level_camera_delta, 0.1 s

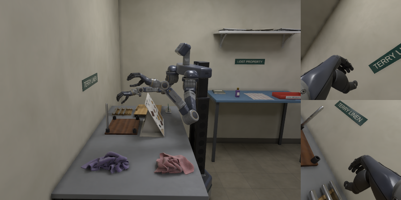R -298 563 2186, -60 78 -17, -63 -60 -49, 37, tips 15 21 125, 21 73 126, 4 73 125, -13 73 121, -28 76 110. L -140 262 1552, -92 38 -15, 37 93 6, 34, tips 15 -22 124, 21 -71 126, 4 -71 125, -12 -72 122, -27 -74 109. Base. Camera 1508, 0 24 97, 100 0 0

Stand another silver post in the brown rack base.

R512520534487516485501t500500500i500500500m500499500l500500500 L500500500500500500499t500500500i500500500m500500500r500500500l500500500 B500500500
